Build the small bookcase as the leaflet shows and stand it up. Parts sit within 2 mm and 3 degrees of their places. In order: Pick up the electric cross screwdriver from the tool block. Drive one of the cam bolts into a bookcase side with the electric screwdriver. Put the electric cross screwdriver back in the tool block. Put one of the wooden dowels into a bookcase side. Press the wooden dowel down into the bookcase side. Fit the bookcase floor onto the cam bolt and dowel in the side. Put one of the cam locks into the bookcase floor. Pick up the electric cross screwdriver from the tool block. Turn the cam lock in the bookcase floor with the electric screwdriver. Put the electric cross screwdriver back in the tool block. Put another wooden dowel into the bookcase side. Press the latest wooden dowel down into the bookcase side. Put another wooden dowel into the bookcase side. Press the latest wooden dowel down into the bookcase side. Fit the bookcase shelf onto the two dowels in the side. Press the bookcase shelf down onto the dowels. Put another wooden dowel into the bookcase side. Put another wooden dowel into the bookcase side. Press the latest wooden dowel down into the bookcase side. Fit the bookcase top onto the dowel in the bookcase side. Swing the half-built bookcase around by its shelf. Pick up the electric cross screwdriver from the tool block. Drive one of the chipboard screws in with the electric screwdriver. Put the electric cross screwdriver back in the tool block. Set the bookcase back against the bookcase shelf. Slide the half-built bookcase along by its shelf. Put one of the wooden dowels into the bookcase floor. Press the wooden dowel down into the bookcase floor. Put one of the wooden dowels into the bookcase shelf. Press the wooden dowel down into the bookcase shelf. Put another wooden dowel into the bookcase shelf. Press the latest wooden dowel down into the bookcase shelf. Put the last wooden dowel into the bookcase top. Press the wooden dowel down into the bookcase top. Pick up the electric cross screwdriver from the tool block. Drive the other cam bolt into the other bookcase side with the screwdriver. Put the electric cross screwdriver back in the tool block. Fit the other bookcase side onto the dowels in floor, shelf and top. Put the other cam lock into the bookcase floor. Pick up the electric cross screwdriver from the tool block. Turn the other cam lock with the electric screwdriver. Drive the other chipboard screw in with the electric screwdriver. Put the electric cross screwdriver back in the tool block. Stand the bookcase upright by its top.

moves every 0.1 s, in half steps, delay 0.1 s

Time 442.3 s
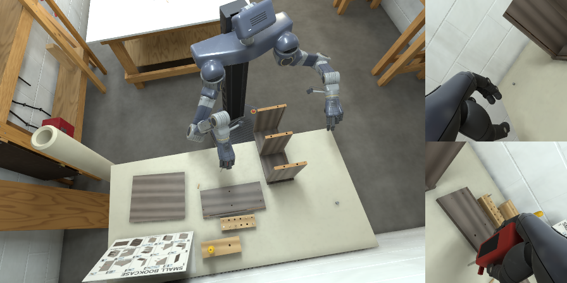C566 R501761330482597487541496409035t509523623i522572625m505574625r488564621l473568609e459775376 L636765380521586453517544588040t515481624i523426625m506426625r490460566l479461560e644772493

B538454534
B534458531
B530462528
B525468524
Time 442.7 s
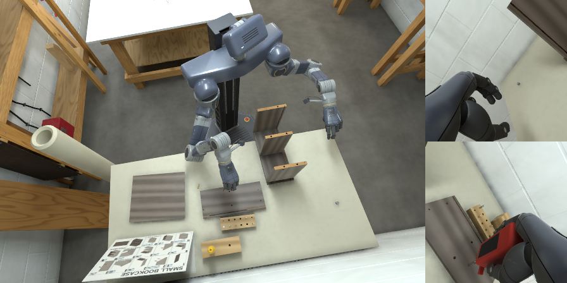C566 R505761307483597485549496413035t509523623i522572625m505574625r488564621l473568609e458775348 L634765369525586455508544589040t515481624i523426625m506426625r490460566l479461560e631772483

B520475519
B514482514
B508489508
hold
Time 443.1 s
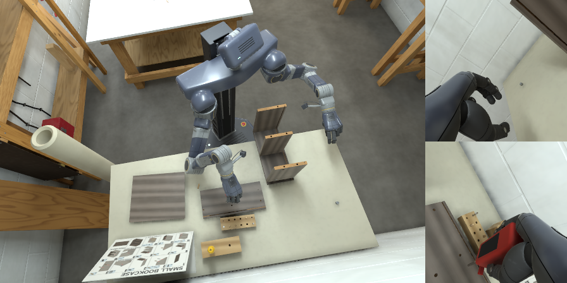C566 R507762296484597485553496415035t509523623i522572625m505574625r488564621l473568609e458775336 L633765364527586457504544590040t515481624i523426625m506426625r490460566l479461560e625772478

hold
hold
hold
hold
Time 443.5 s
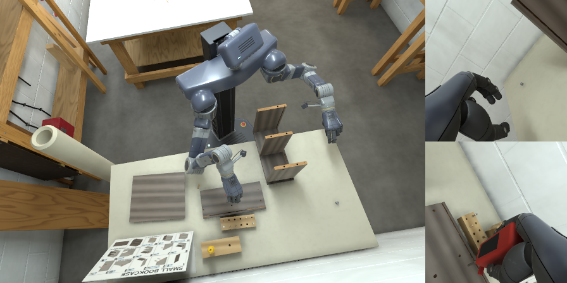C566 R507761297484597484553495415035t509523623i522572625m505574625r488564621l473568609e458775336 L634765365527586456504544590040t515481624i523426625m506426625r490460566l479461560e626772478

hold
hold
hold
R493488479501508496500e483482492
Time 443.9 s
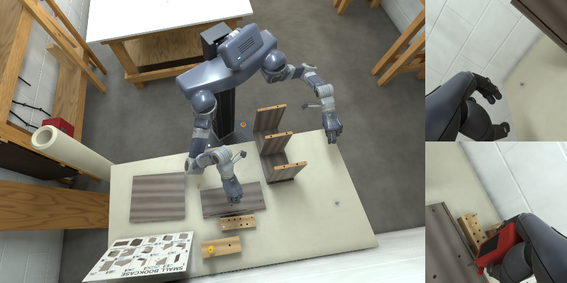C566 R507761297484597485553496415035t509523623i522572625m505574625r488564621l473568609e458775336 L634765365527586456504544590040t515481624i523426625m506426625r490460566l479461560e626772478

R485480452505518489500e466460486
R478474428506526485500e470454484
R476470414506530485500e489454479
R475466406504530485500
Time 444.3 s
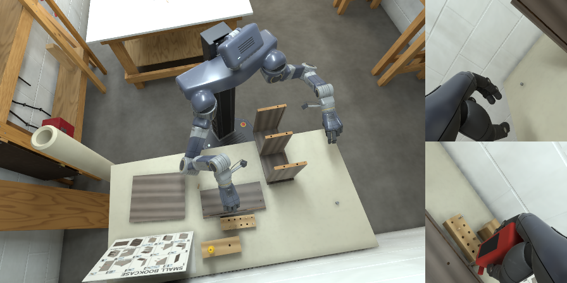C566 R503757282490599492537496407035t509523623i522572625m505574625r488564621l473568609e453766332 L633765365527586456504544590040t515481624i523426625m506426625r490460566l479461560e626772478

R477464402504528485500t510550475r501500500
R479466400504528485500
R485470399502526488500
R497482400502522488500
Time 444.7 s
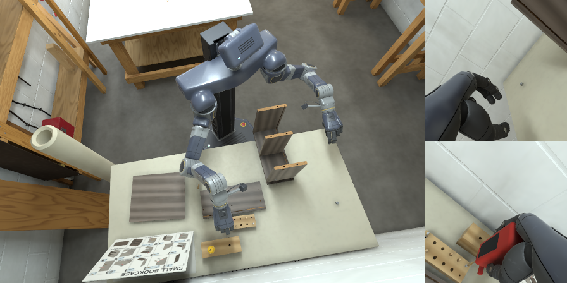C566 R499751260500600497516497401035t510523623i522572625m505574625r488564621l473568609e457756327 L633765365527586456504544590040t515481624i523426625m506426625r490460566l479461560e626772478

R509494402503520490500
R515502415501516492500
R516502437499512494500
R508500469
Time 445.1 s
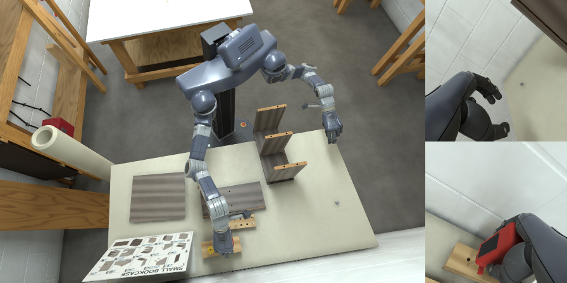C566 R502751242506600499504499400035t510523623i522572625m505574625r488564621l473568609e466746323 L634765365527586456504544590040t515481624i523426625m506426625r490460566l479461560e626772478

R503496494
hold
hold
hold
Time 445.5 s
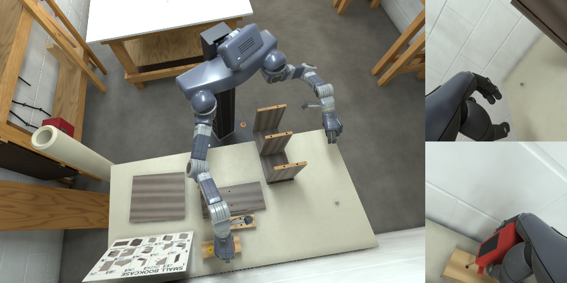C566 R502751240506600498503498400035t510523623i522572625m505574625r488564621l473568609e467746323 L633765365527586456504544590040t515481624i523426625m506426625r490460566l479461560e626772478

hold
R498508500498502502500
R496518501499504504500
R498518500
R500512500
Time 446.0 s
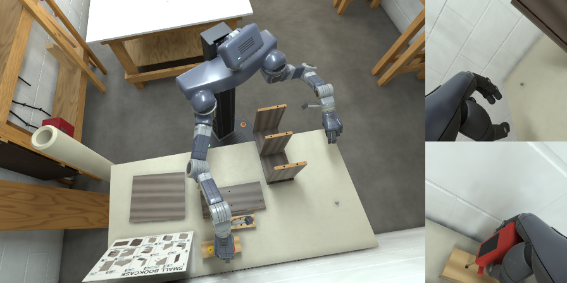C566 R502754240504600498502498400035t510523623i522572625m505574625r488564621l473568609e466748324 L634765365527586456504544590040t515481624i523426625m506426625r490460566l479461560e626772478

R498512502
R499510504
R498504502
hold
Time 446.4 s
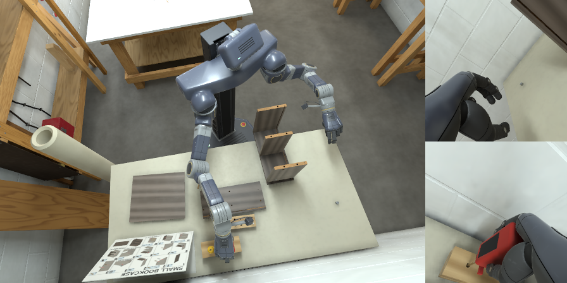C566 R502757240504600498502498400035t510523623i522572625m505574625r488564621l473568609e466750324 L634765365527586456504544590040t515481624i523426625m506426625r490460566l479461560e626772478

hold
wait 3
R499494504
hold
hold
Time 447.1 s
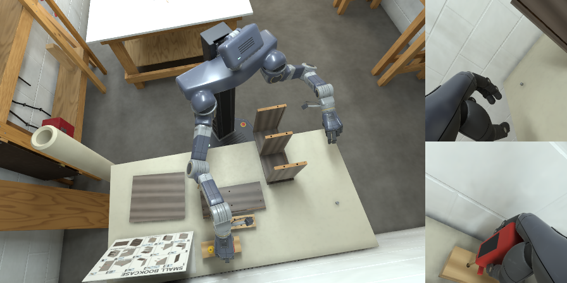C566 R502757240504600498502498400035t510523623i522572625m505574625r488564621l473568609e466750324 L634765365527586456504544590040t515481624i523426625m506426625r490460566l479461560e626772478

hold
R498514502
R498532502
R498540502
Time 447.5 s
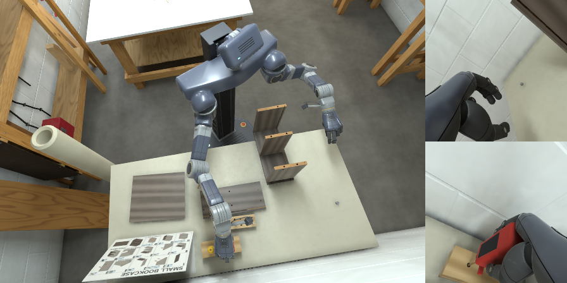C566 R501761240504600498502498400035t510523623i522572625m505574625r488564621l473568609e466753325 L634765365527586456504544590040t515481624i523426625m506426625r490460566l479461560e626772478

R500540502
R501538504
R499532504
R498518502
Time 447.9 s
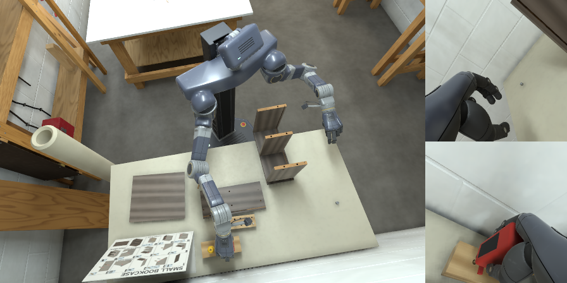C566 R501770240504600498502498400035t510523623i522572625m505574625r488564621l473568609e465759326 L634765365527586456504544590040t515481624i523426625m506426625r490460566l479461560e626772478

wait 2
R500496502t507540484i498476492m501484495r500499500
Rt502515497i499491498m500494499
Rt500499500i500501500m500501500r500501500l500501500
Rt500498500i501502500m499502500r500503500l500503500
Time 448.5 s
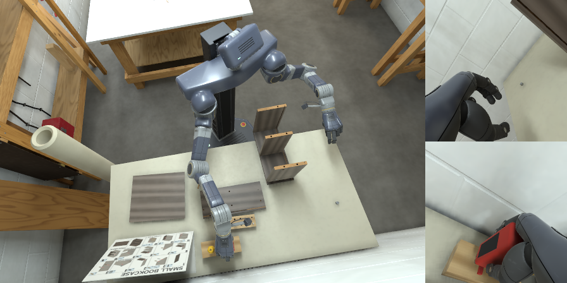C566 R501771240504600498502498400037t510522624i521572625m506575626r488564621l473568609e465759327 L634765365527586456504544590040t515481624i523426625m506426625r490460566l479461560e626772478

Rt500498500i501503500m499503500r500505500l500504500
Rt500497499i500504500m500504500r500505500l500505500
Rt502487500i500512500m500511500r500513500l500514500
Rt503487500i499513500m500512500r500516500l500516500
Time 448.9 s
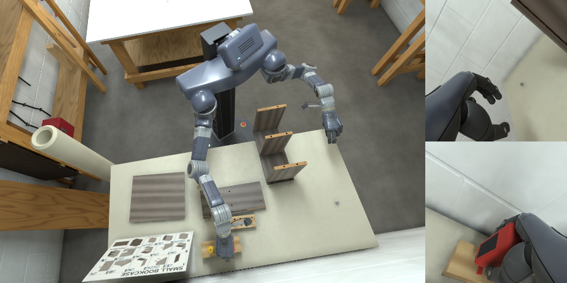C566 R502770240504600498502497400045t510518623i522577626m505579626r488569621l472574609e465759327 L634765365527586456504544590040t515481624i523426625m506426625r490460566l479461560e626772478

R498500502t504491501i499507500m499507500r500514500
Rt503498501i499501500m499499500r499508500l500504500
hold
Rt501501500
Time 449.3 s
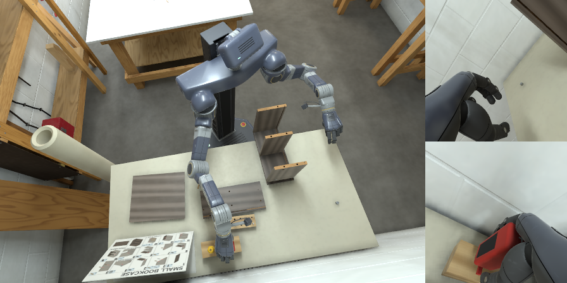C566 R501770240504600498502498400065t514507624i521586626m504587626r488585622l472588609e465759327 L634765365527586456504544590040t515481624i523426625m506426625r490460566l479461560e626772478

hold
hold
R498492502
R498468502
R500442502
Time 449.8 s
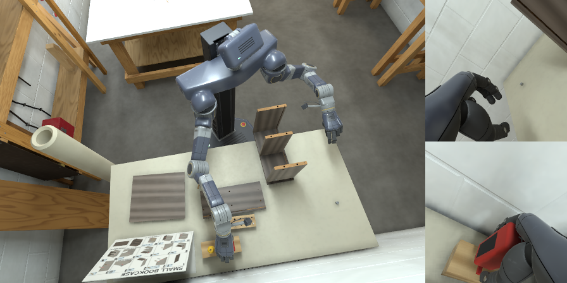C566 R501769240504600498502498400063t515508624i521586626m504585626r487586622l472588610e465758326 L634765365527586456504544590040t515481624i523426625m506426625r490460566l479461560e626772478

R500418502
R500406502
R498416502
R498436502
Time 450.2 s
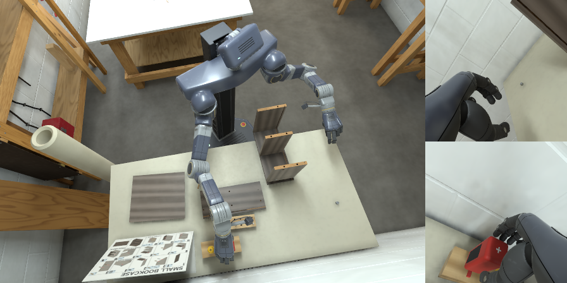C566 R501752240504600498502498400063t515508624i521586626m504585626r487586622l472588610e468745323 L634765365527586456504544590040t515481624i523426625m506426625r490460566l479461560e626772478

R498466502
hold
hold
hold
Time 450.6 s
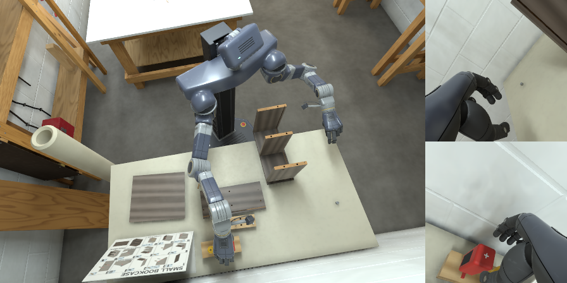C566 R501746240504600498502498400063t515508624i521586626m504585626r487586622l472588610e469742322 L634765365527586456504544590040t515481624i523426625m506426625r490460566l479461560e626772478

hold
hold
R498500502
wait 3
Ri500501500l500501499
Rt500495501i501506501m500504500r500494499
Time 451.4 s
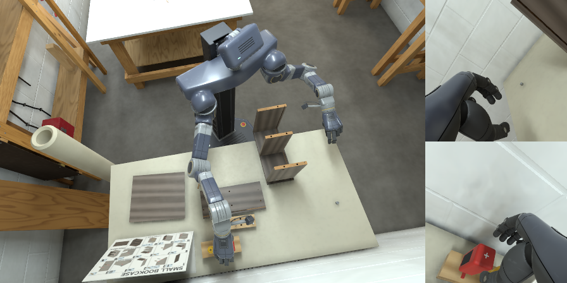C566 R501746240504600498502498400063t515508624i521586626m504585626r487586622l472588610e469742322 L634765365527586456504544590040t515481624i523426625m506426625r490460566l479461560e626772478

Rt500488500i502513500m501510500r501473489l503482500
Rt500483499i502516499m502517500r502456466l506457486
Rt500485498i502513498m502517500r502464451l506452463
Rr502483458l504472453
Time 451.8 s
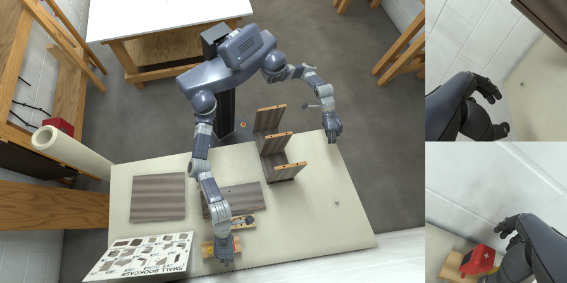C566 R501746240504600498502498400092t515494624i523602626m505598626r489548599l476555603e469742322 L634765365527586456504544590040t515481624i523426625m506426625r490460566l479461560e626772478

Rm501505499r501498478l501493469
Rl500501488
Rr500500498l501500498
R504498516500498500500t500508501i500492501m500492500l500501496 L491500511t500502500i500498500m500498500
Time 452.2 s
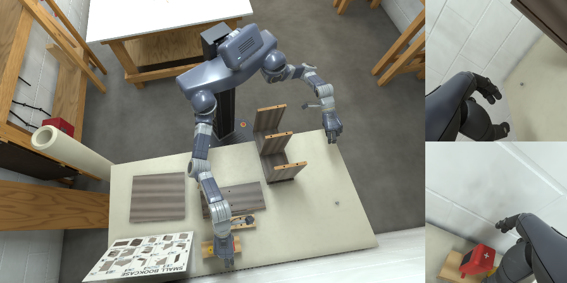C566 R501746240504600498502498400096t515488623i524605624m506606625r490540567l479538563e469742322 L634765365527586456504544590040t515481624i523426625m506426625r490460566l479461560e626772478

R511494539496492501500t500512501i500488501m500488500e484522504 L480500531
R521490564494486499500t500512501i500487500m500488500e477534507 L468498551
R527490581492484499500t500513500i500489500m500488500 L460498564
R530490591490482499500t500513500i500489500m500488500 L462498562
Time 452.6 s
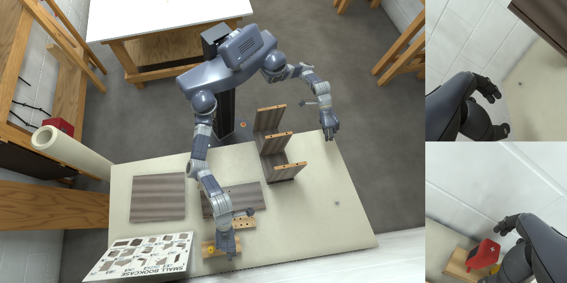C566 R505745249505600495509494401078t515500624i524592625m506594625r490540566l478539560e464750324 L629765373527586456504544590043t515482624i523424625m506424626r490460566l479461560e619775486

R533490593492480499500t500513500i500488500m500488500 L468500551
R536500590492480497500t500512500i500489500m500488500 L480500533
R543518583492480497500t500511500i500488500m500488500 L490500515
R543534579492480499500t500509500i500488500m500488500
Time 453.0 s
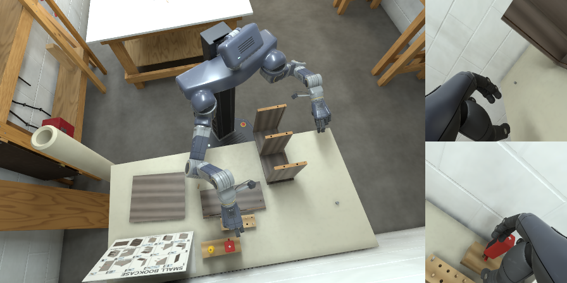C566 R513744269507599487523486404048t515516624i524578626m506579625r490540566l478539560e463760327 L623765382527586456504544589044t515482624i523424625m506424626r490460566l479461560e613777491

R537542580490478499500t500509500i500487500m500488500e492560527
R527544581488474498500t500509500i500494500m500490500
R517544584488472498500t500509500i500495500m500495500
R512538577488474498500t500504500m500497500
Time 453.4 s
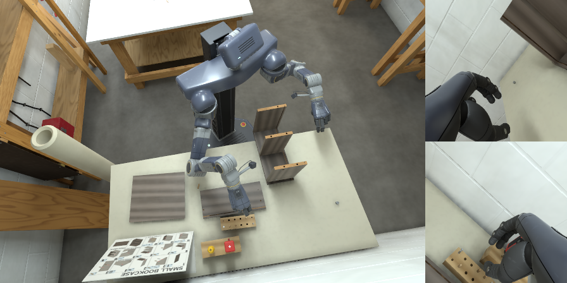C566 R520753285511597480539477411023t515527624i524565626m506565625r490540566l478539560e461775335 L623765382527586456504544590044t515482624i523424625m506424626r490460566l479461560e614777491

R508530561492480499500t500500499m500499500
R505518540496486499500t501507498i499495499m500495499r500500499l501500499
R502508518t500502500i500499500m500499500r500501500l501500500
Rt501506499i500496499m500497499r500500499l500500499
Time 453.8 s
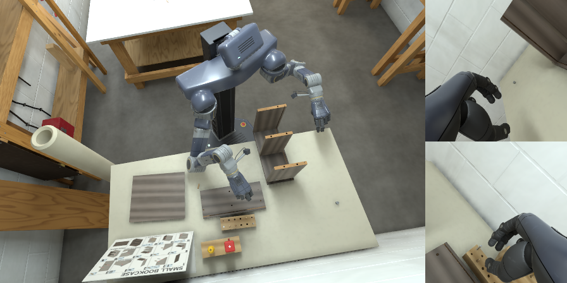C566 R522759297515596476550471418014t515532623i523561625m506561625r490540566l479539559e459782341 L623765382527586456504544590044t515482624i523424625m506424626r490460566l479461560e614777491

R498500500500500500500t499498501i501502500m500502500r500500501l500500501
Ri500502500
Rm500502501
R498494502 L498496502
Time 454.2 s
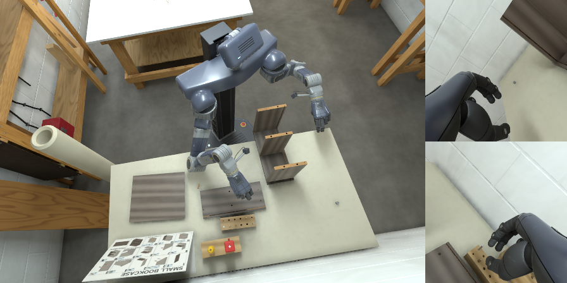C566 R522759297515596476550471419016t515532624i524562625m506562625r490540566l479539560e459782341 L623765382527586456504544590044t515482624i523424625m506424626r490460566l479461560e614777491

R498486502l500500499e497484496 L498486502e504482503
R500474500e496472499 L498474500e502470502
R498462500e498462500 L500464500e500462500
R498454502e502456498 L498454502e504456497
